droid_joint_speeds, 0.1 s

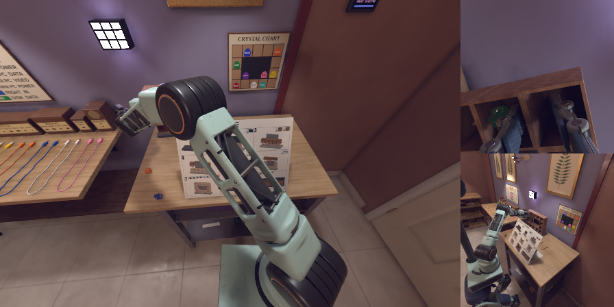R joints -44 48 13 76 -111 49 31, 662 516 207, 96 15 -25, 25 4 97, 36. Torso joints 302. Base. Camera -1 137 586, 67 2 -74, 3 -100 0

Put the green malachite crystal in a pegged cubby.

[-0.07, -0.15, 0.01, 0.29, -0.02, 0.12, 0.14, 0.74, 0.000, 0.000, 0.000, 0.00]
